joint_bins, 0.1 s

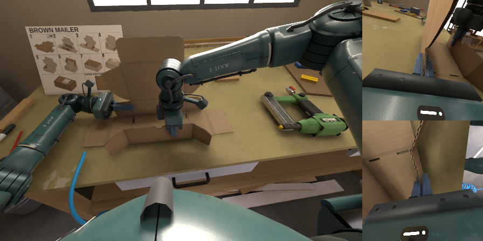R joints 107 16 -111 101 -76 71 -12, 416 -20 45, 0 1 -100, -100 0 0, 3. L joints 48 31 -35 59 -55 82 -86, 561 141 54, 0 -99 -17, -100 0 -1, 3. Torso joints 285. Base. Head -7 46. Camera 110 -10 414, 69 -8 -72, -12 -99 0

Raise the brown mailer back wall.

128 128 128 128 128 128 128 69 128 128 128 128 128 128 128 0 128 128 128 128 128 128
